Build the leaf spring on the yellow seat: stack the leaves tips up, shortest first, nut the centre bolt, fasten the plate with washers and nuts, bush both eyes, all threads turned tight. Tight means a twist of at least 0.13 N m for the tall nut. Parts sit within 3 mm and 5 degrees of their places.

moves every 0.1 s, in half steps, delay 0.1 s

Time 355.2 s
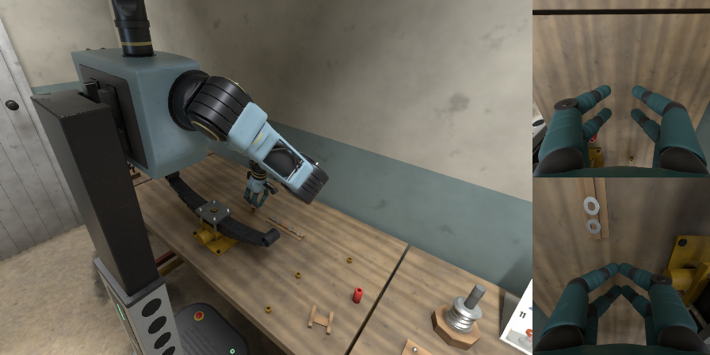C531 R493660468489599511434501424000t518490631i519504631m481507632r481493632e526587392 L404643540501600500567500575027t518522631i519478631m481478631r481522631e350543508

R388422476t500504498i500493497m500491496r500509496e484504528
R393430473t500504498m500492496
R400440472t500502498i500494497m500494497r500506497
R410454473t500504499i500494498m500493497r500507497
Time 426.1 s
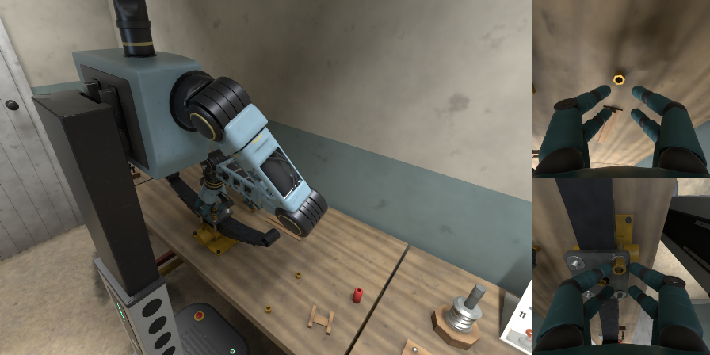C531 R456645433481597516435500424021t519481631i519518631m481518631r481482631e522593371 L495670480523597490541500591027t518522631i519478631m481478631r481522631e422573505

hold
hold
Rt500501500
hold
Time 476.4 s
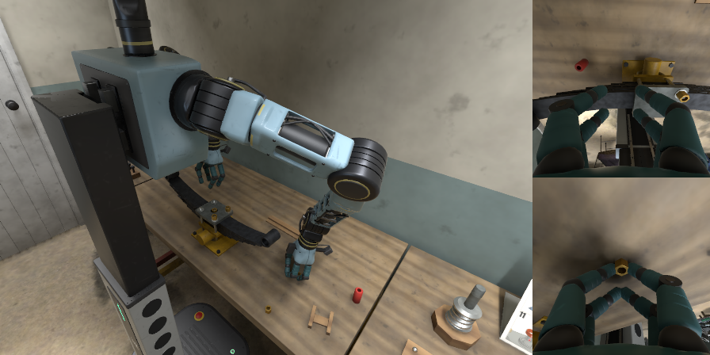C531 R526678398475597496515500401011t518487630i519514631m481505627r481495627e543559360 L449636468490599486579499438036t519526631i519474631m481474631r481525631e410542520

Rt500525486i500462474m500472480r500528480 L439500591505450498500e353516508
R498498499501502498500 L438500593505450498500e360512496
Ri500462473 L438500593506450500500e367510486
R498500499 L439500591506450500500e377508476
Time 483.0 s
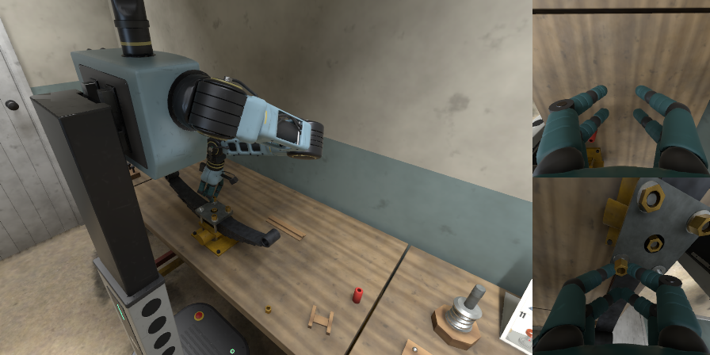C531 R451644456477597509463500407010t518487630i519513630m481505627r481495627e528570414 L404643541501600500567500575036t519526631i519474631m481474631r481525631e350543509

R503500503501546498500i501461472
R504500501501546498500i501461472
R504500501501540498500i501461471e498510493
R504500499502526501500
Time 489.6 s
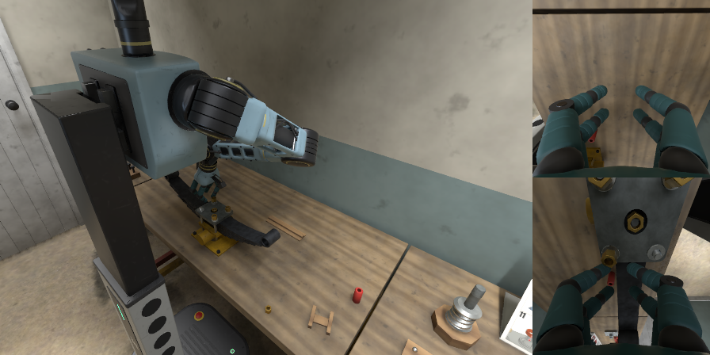C531 R448644457481597517434500425021t518479632i519516631m481519631r481482631e525574413 L404643541501600500567499575036t519526631i519474631m481474631r481525631e350543509

R524500472t500504499
R513500462t500505499
R507500462t501507498e513496488
R524500498e515484494
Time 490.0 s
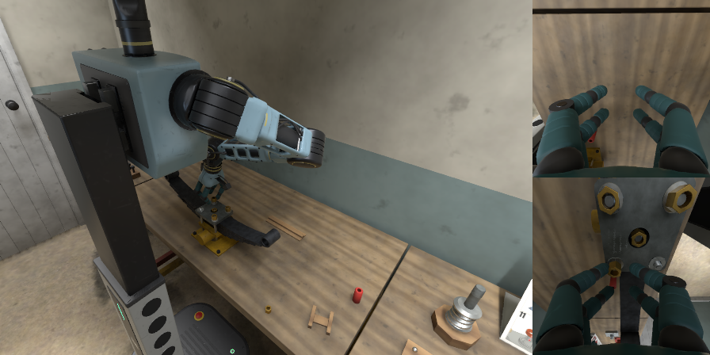C531 R452644454481597517434500425025t518477632i519518631m481519631r481482631e528574410 L405643541501600500567500575036t519526631i519474631m481474631r481525631e350543509

R548500540t500508498
R541500552
R515500535t500499500
R487498513t500497501
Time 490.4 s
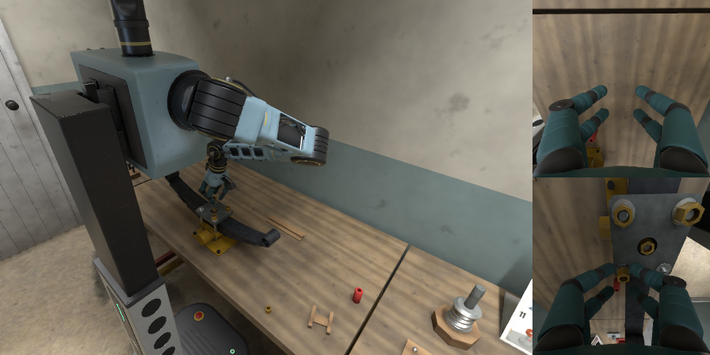C531 R457644456481597516434500425017t519485630i519518631m481519631r481482631e530571409 L404643541501600500567499575036t519526631i519474631m481474631r481525631e351543509

R473498505t500496501
R471498511i500498500
R475498523
R484500533i500495499
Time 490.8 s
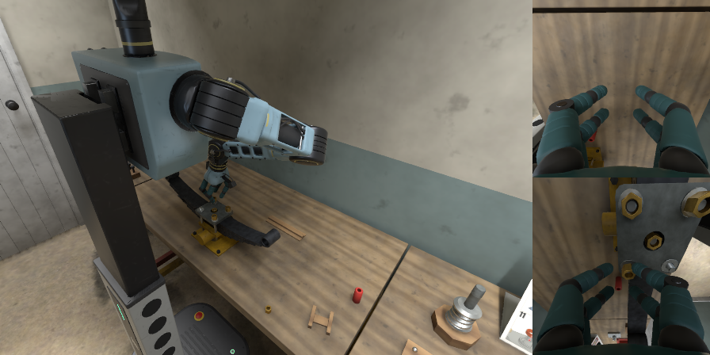C531 R455644458481597516434500425025t519482631i519522632m481519631r481482631e528572411 L405643540501600500567499575036t519526631i519474631m481474631r481525631e351543509

R493500533i500493499
R475500498i500491498
R450500455i500490498
R446498441i500492498e481518506
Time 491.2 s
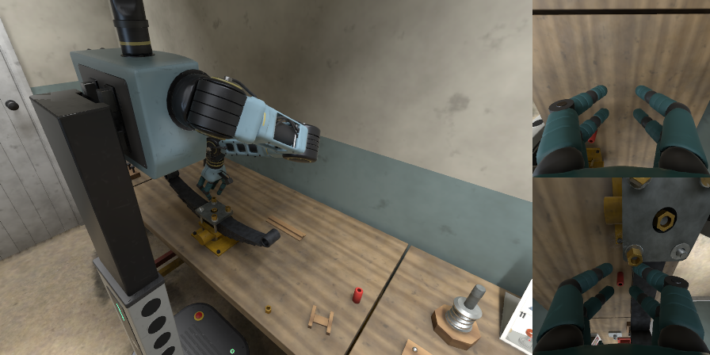C531 R452644463481597516434500425024t519481631i519522632m481519631r481482631e525572414 L404644541501600500567500575036t519526631i519474631m481474631r481525631e351543509

R461498455i500499500
Ri500502500
Ri500503501
Rt500501500
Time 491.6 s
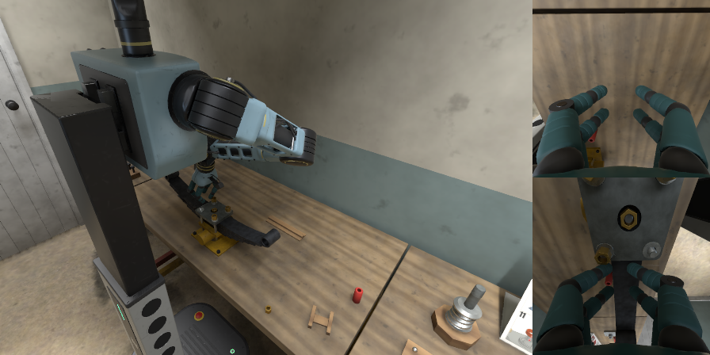C531 R445644456481597517434500425019t519481631i519516631m481519631r481482631e523575415 L404643541501600500567499575036t519526631i519474631m481474631r481525631e350543509

hold
Ri500501500
R501500496
R511500498
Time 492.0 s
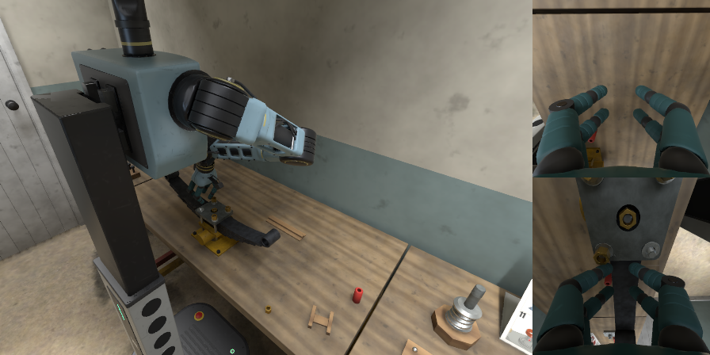C531 R445644456481597516434500425020t518481631i519518631m481519631r481482631e523575415 L404643541501600500567500575036t519526631i519474631m481474631r481525631e351543509

R525500500
R534500499
R536500493
R533500484
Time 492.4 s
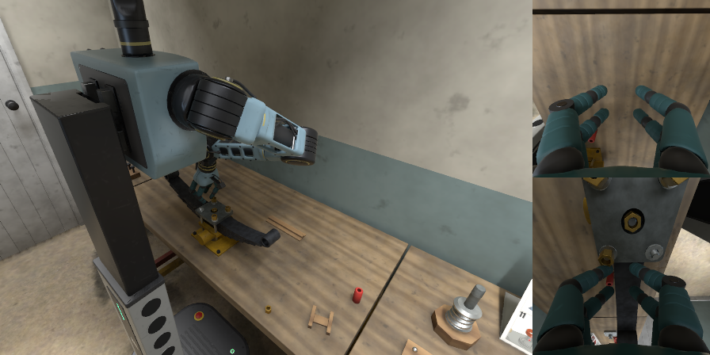C531 R447644456481597516434500425020t518482631i519518631m481519631r481482631e525574414 L404644541501600500567500575036t519526631i519474631m481474631r481525631e350543509

R526500473
R515500463t502504499
R507500462t501506498
R525500496
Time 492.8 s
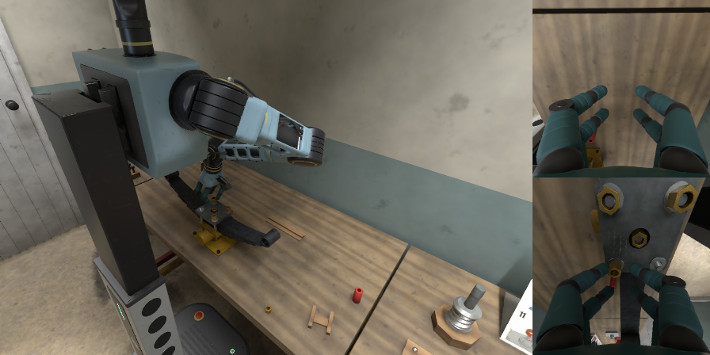C531 R452644455481597517434500425025t518477632i519518631m481519631r481482631e528573410 L405644541501600500567500575036t519526631i519474631m481474631r481525631e350543509

R548500540t500506498e517476500
R541500552t500502500
R514500534t500499501
R487498514
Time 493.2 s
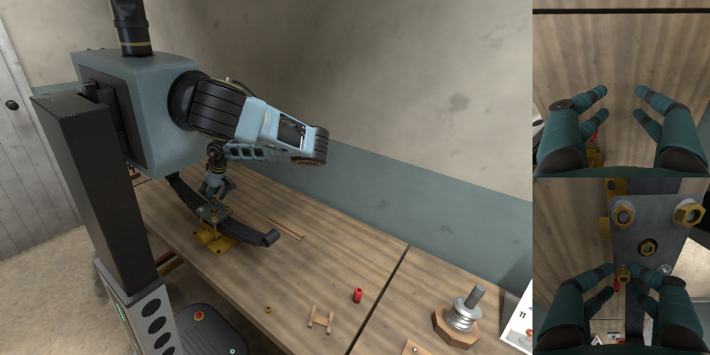C531 R457645456481597516434500425019t519484630i519518631m481519631r481482631e530571409 L404643541501600500567499575036t519526631i519474631m481474631r481525631e350543509

R473498505
R470498513
R473498522
R484498535i500496499
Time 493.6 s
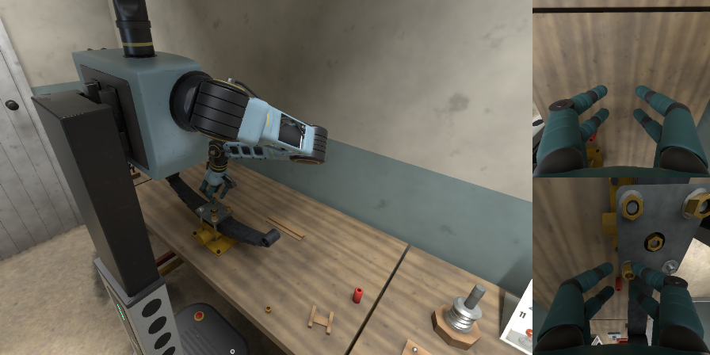C531 R455645458481597516434500425024t519482631i519522632m481519631r481482631e528571412 L405643540501600500567499575036t519526631i519474631m481474631r481525631e350544509

R491500533i500493499
R475500498i500491498
R452500454i500490498
R461498442
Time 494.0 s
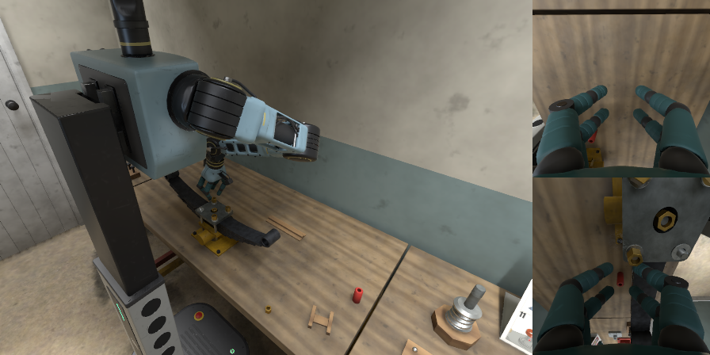C531 R452645463481597516434500425023t519482631i519521632m481519631r481482631e525572415 L404644541501600500567500575036t519526631i519474631m481474631r481525631e350544509

R485498459i500499500
R513498481i500502501
R525500488t500502499i500503501e519486488
R527500482t500503499
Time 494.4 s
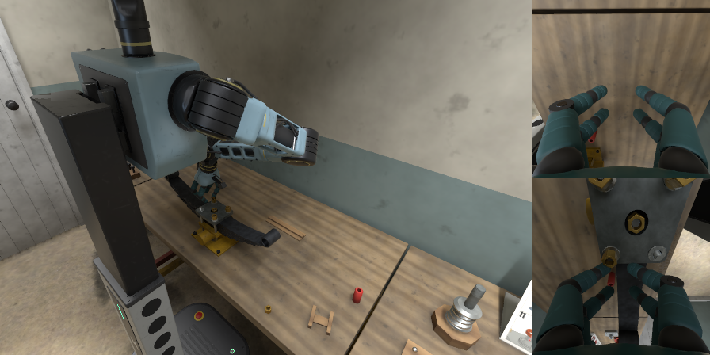C531 R448644457481597517434500425021t518479632i519516631m481519631r481482631e525574414 L404643541501600500567499575036t519526631i519474631m481474631r481525631e350543509

R524500472t500504498
R513500462t501505498i500501500
R507500462t501507498
R525500496
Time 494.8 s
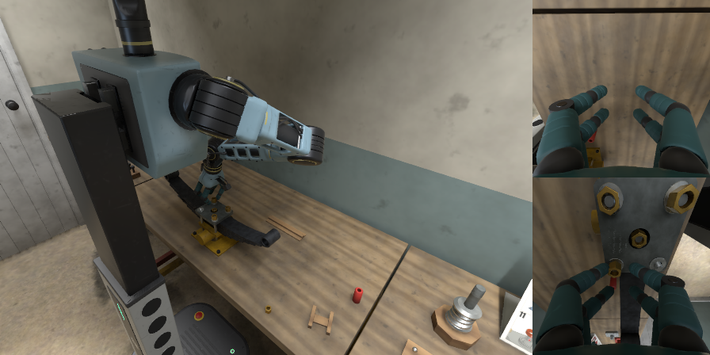C531 R452645454481597517434500425025t518477632i519518631m481519631r481482631e528572411 L405643541501600500567500575036t519526631i519474631m481474631r481525631e351543509

R548500540t500507499
R542500550
R515500535t500499501
R487500514t500497501
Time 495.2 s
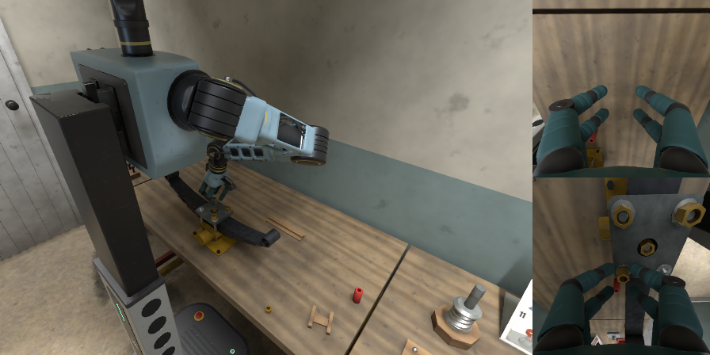C531 R456645455481597516434500425018t519484630i519518631m481519631r481482631e530571409 L404643540501600500567499575036t519526631i519474631m481474631r481525631e351543509

R473498505
R471498511
R473498522
R484500533i500496499e483496526
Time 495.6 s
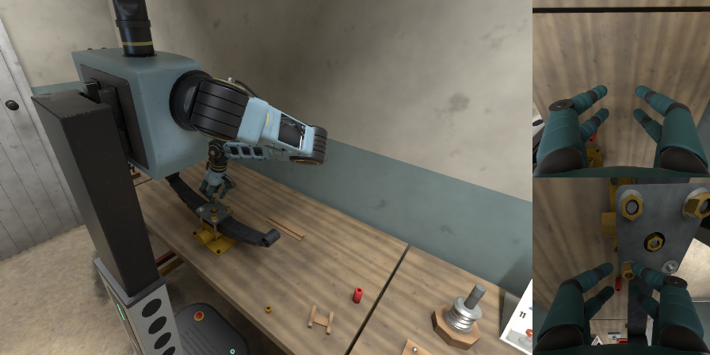C531 R455645458481597516434500425024t519482631i519522632m481519631r481482631e528572412 L405643540501600500567499575036t519526631i519474631m481474631r481525631e351543509

R492500535i500493498
R475500498i500492498
R452498454i500491498
R459498441i500492498
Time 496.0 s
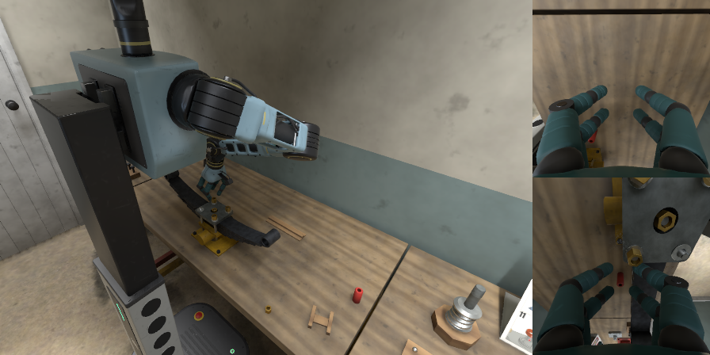C531 R452645463481597516434500425024t519482631i519521632m481519631r481482631e525571415 L404644541501600500567500575036t519526631i519474631m481474631r481525631e351543509

R487498459i500499500
R515500482i500502500
R527502488i500503501
R528502480
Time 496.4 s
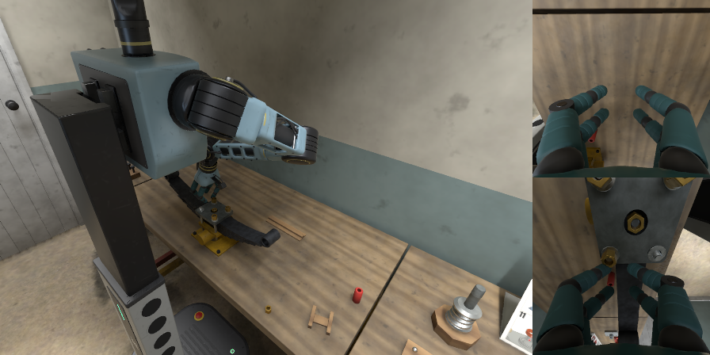C531 R448645457481597517434500425021t518479632i519516630m481519631r481482631e525573414 L404643541501600500567499575036t519526631i519474631m481474631r481525631e350543509

R524500472t500503499
R513500462t500505498
R507500462
R525500496t501507498e515486493
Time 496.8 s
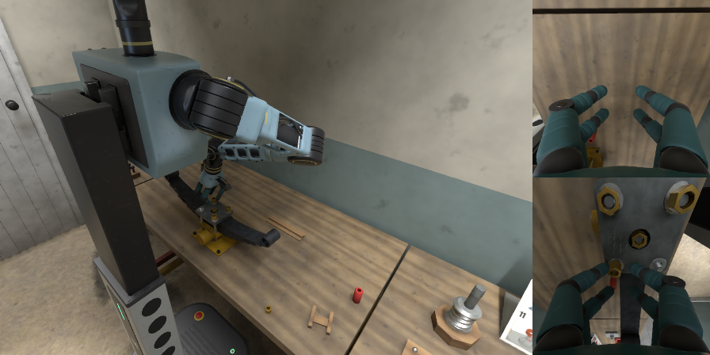C531 R452645454481597517434500425025t518477632i519518631m481519631r481482631e528573411 L405643541501600500567500575036t519526631i519474631m481474631r481525631e350543509

R548500540t501507498
R541500552
R515500535t500499501
R487498513t499497501
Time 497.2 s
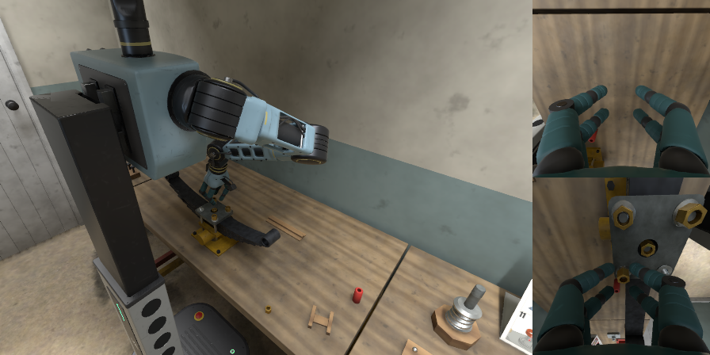C531 R457645456481597516434500425018t519484630i519518631m481519631r481482631e530570410 L404643541501600500567499575036t519526631i519474631m481474631r481525631e350543509

R473498503
R471498511
R473498522
R482500534i500497499
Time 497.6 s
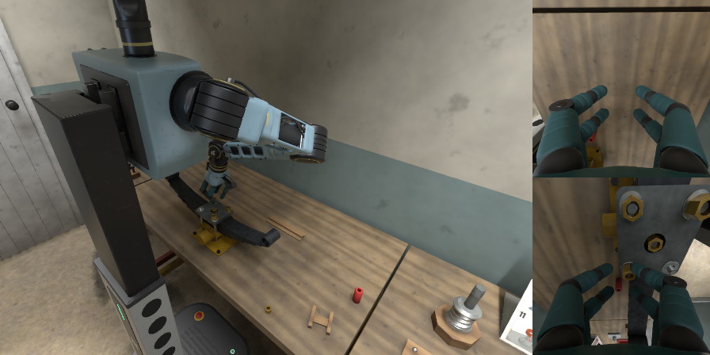C531 R455645458481597516434500425023t518482631i519521632m481519631r481482631e528571412 L405643540501600500567499575036t519526631i519474631m481474631r481525631e350543509

R489500537i500493498
R473500499i500491498
R454500456i500490497e480514508
R461498442
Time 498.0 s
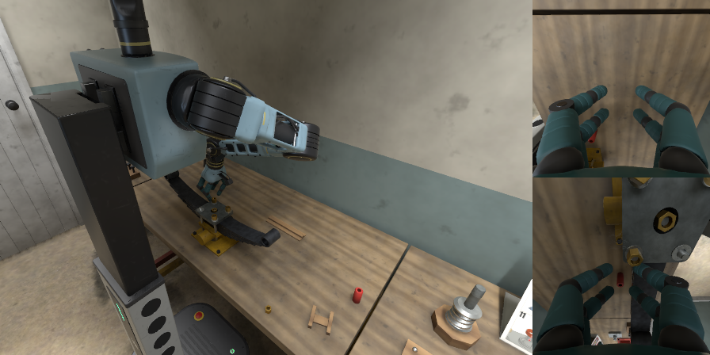C531 R452645463481597516434500425026t518482631i519523632m481519631r481482631e525572415 L404644541501600500567500575036t519526631i519474631m481474631r481525631e350543509

R487498459i500499500
R514498479i500502501
R527500490
R529500495t501504499
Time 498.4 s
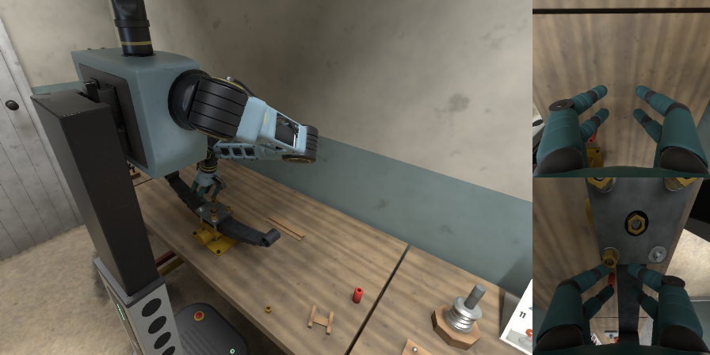C531 R448645457481597517434500425022t518478632i519516630m481519631r481482631e525573414 L404643541501600500567499575036t519526631i519474631m481474631r481525631e351543509

R525500500t502505499
R518500502i500501500
Rt501505499
hold
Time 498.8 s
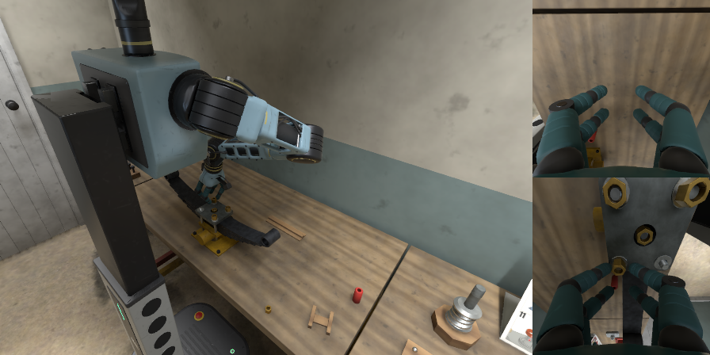C531 R452645457481597516434500425021t519481631i519518631m481519631r481482631e527572412 L405643541501600500567500575036t519526631i519474631m481474631r481525631e351543509

Rt499500500
Rt499499500
Rt499498500
hold
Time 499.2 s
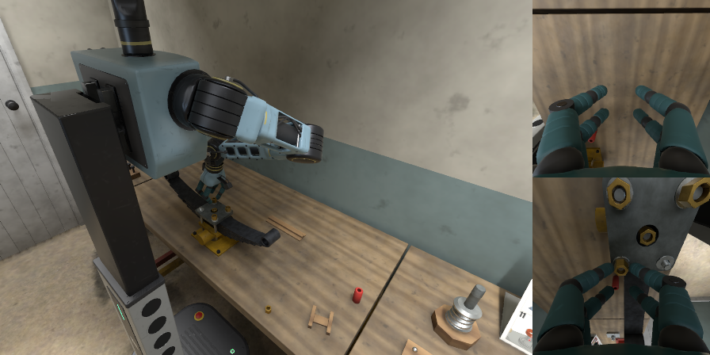C531 R452645457481597516434500425019t519483631i519518631m481519631r481482631e527572413 L404643541501600500567500575036t519526631i519474631m481474631r481525631e351543509

hold
hold
R499498497500498500500i500501500r500499500
R497498497500486500500
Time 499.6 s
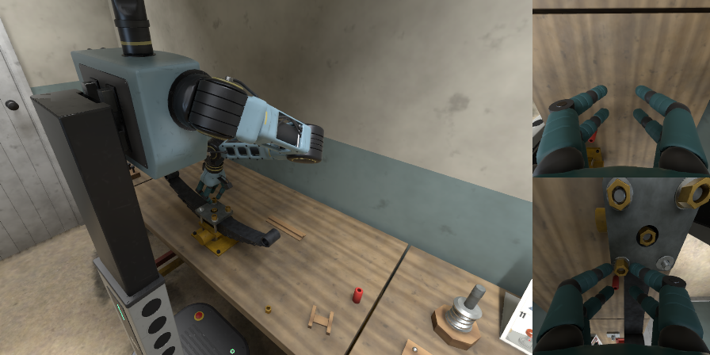C531 R452645457481597516434500425021t518481631i519518631m481519631r481482631e527572412 L404643541501600500567500575036t519526631i519474631m481474631r481525631e351543509

R495498496500472500500
R496500494500458500500
R496500492500452500500
R496500492500450500500
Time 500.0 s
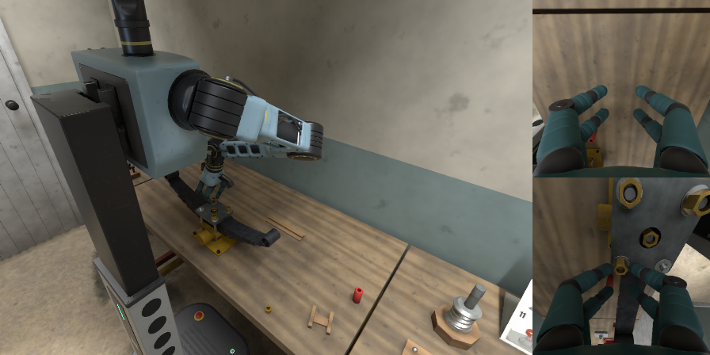C531 R452645457480597514443500418022t518481631i519519631m481519631r481481631e527570414 L404643541501600500567500575036t519526631i519474631m481474631r481525631e351543509

R497498490500450500500
R497498490500450500500
R499498491500452500500t500504500i500495500m500495500r500504500
R500500494500464500500
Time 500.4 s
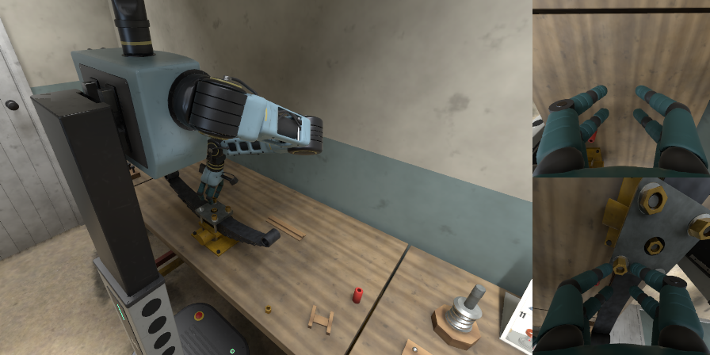C531 R451645456476597507471500404022t518481631i519519631m481519631r481481631e527567416 L404643541501600500567500575036t519526631i519474631m481474631r481525631e351543509

R499500496500478500500t500504500m500494500r500504500
Rt500499500i500495500m500495500r500504500
R499498496500498500500i500499500r500504500
Rt500503499i500495498m500495498r500504499
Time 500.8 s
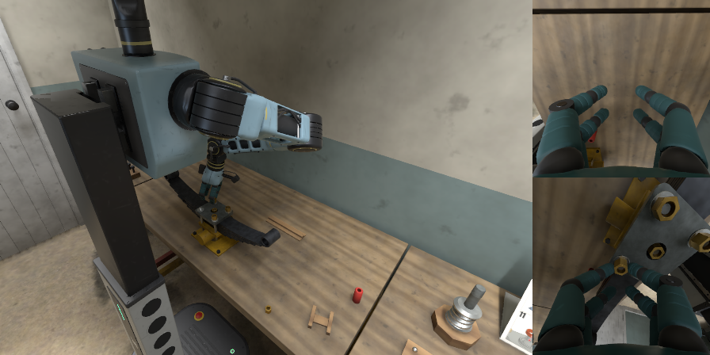C531 R451645455476597504484500401016t518484631i519515631m481513631r481485631e527566417 L404643541501600500567500575036t519526631i519474631m481474631r481525631e351543509

R501498498500500500500t500515494i500479490m500480490r500519491
Rt500524488i500466479m500468479r500531480
Rt500527485i500462474m500467475r500533476
Rm500471478r500529479
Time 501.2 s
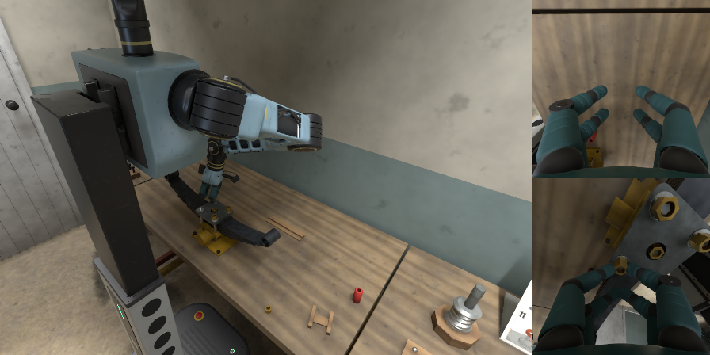C531 R451645455476597503484499401011t518486630i519513631m481504628r481494628e527566417 L404643541501600500567500575036t519526631i519474631m481474631r481525631e351543509

hold
Ri500462473
R501498496502504501500
R501498498502516501500
R502498501500530500500
R501498503500540500500
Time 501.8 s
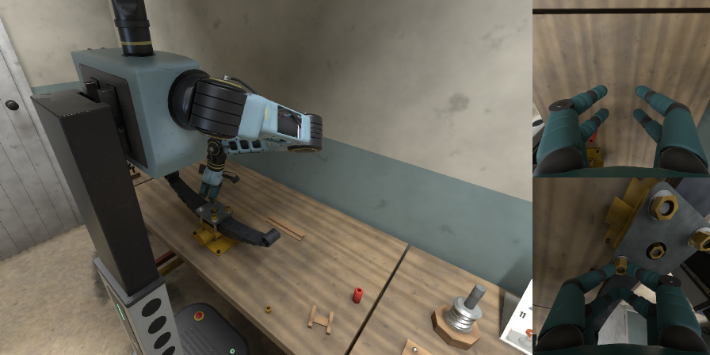C531 R451645455475597505480500402010t518486630i519513630m481503627r481494628e527566417 L404643541501600500567500575036t519526631i519474631m481474631r481525631e351543509

R501498503501546498500
R503498503501548498500
R503498503501550498500
R503498503500550500500
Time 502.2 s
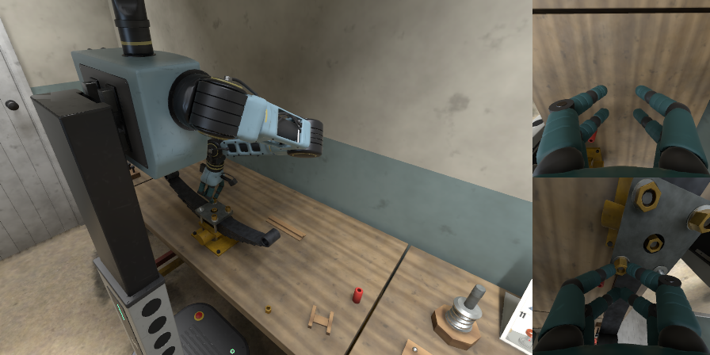C531 R451645456477597509460500408010t518486630i519513630m481503627r481494628e527569415 L404643541501600500567500575036t519526631i519474631m481474631r481525631e351543509

R504498501502550501500
R504498501502548501500
R504498501500548500500
R506498502500550500500
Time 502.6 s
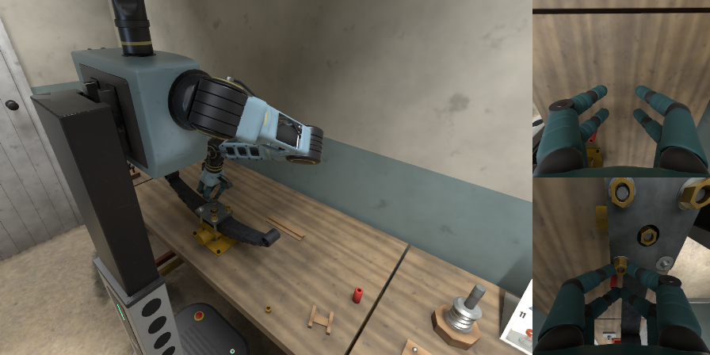C531 R452645457481597516434500425010t517486630i519513630m481503627r481494628e527572412 L404643541501600500567500575036t519526631i519474631m481474631r481525631e351543509

R506498502500550500500
R506498500501550498500
R506498500501550498500
R506498500501550498500
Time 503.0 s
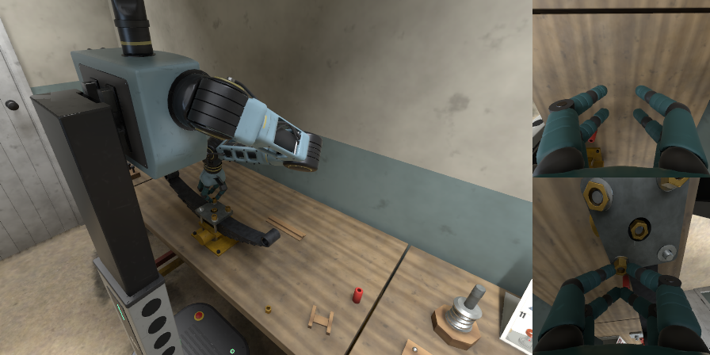C531 R453645458485597520418499442011t517486630i519513630m481503627r481494628e526576410 L404643541501600500567500575036t519526631i519474631m481474631r481525631e351543509

R506498500500548500500
R504498499500536500500
hold
hold
